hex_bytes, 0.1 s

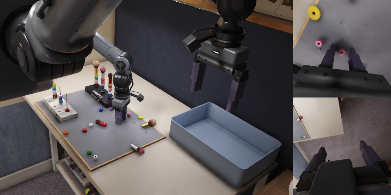R 176 306 573, 0 100 0, 63 0 -78, 94. L -64 768 1132, 0 100 0, -37 0 -93, 38. Base. Camera 792, 4 49 87, 100 -7 0

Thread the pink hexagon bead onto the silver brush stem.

800800800800800800000800800800800800800D7C800800800
